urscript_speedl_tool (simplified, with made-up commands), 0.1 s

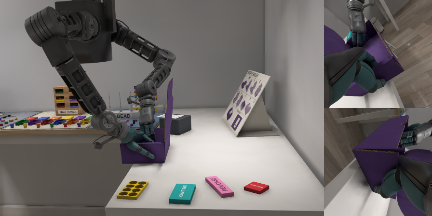R -57 395 1279, 73 65 -20, 17 11 98, 4, tips 12 37 123, 21 56 124, 5 56 124, -12 56 121. L -78 394 1509, 11 99 4, 6 -5 100, 17, tips 19 -30 123, 21 -62 123, 4 -63 122, -12 -67 122. Base. Camera 422, -1 17 99, 100 5 0

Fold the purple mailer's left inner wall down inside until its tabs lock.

right: speedl(in_tool([0.000, 0.000, 0.000, 0.00, 0.00, 0.00]), a=5)
right: rq_move(255)
right: set_thumb([0.000, 0.000, 0.000])
right: set_index([0.000, 0.000, 0.000])
right: set_middle([0.000, 0.000, 0.000])
right: set_ring([0.000, 0.000, 0.000])
left: speedl(in_tool([-0.006, 0.011, -0.001, 0.15, 0.00, 0.01]), a=5)
left: rq_move(250)
left: set_thumb([0.000, 0.000, 0.000])
left: set_index([0.000, 0.000, 0.000])
left: set_middle([0.000, 0.000, 0.000])
left: set_ring([0.000, 0.000, 0.000])
set_base([0.000, 0.000, 0.00])
